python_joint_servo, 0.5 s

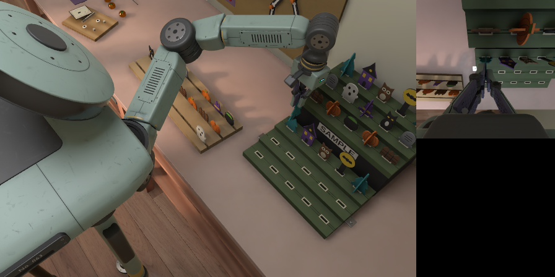R joints -32 109 75 88 71 105 123, 728 -132 988, 0 0 -100, -6 -100 0, 2. Torso joints 589. Base. Camera 73 -475 1800, 37 42 -83, 75 -66 1
arm.servo_j([-0.563, 1.900, 1.314, 1.536, 1.238, 1.830, 2.147])
arm.gripper.move(0.002)
torso.move(0.589)
base.move(0.000, 0.000, 0.000)

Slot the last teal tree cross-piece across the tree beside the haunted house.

arm.servo_j([-0.572, 1.882, 1.327, 1.561, 1.252, 1.810, 2.137])
arm.gripper.move(0.000)
